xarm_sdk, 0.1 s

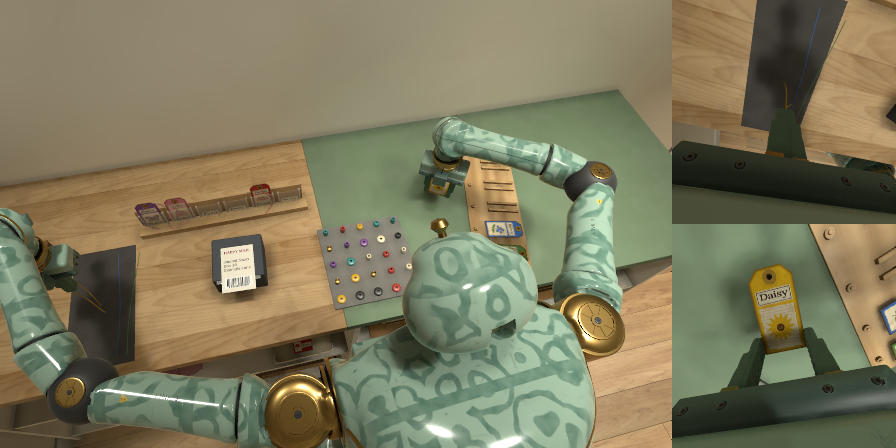R 564 -225 69, 0 -8 -100, -61 -79 6, 49. L 474 647 158, 0 -1 -100, -1 -100 1, 0. Base. Camera 28 221 964, 48 -15 -86, -26 -97 2
right.set_servo_cartesian([564.4, -225.4, 69.0, 176.5, -2.8, -37.7])
right.set_gripper_position(376)
left.set_servo_cartesian([474.2, 646.5, 157.5, 179.6, 0.0, -0.6])
left.set_gripper_position(0)
base.move(0.0, 0.0, 0.0)

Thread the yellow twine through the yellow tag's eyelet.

right.set_servo_cartesian([538.3, -173.3, 74.5, 179.7, -1.3, -17.8])
right.set_gripper_position(307)
left.set_servo_cartesian([472.1, 635.2, 167.9, 178.2, -0.2, -2.6])
left.set_gripper_position(2)
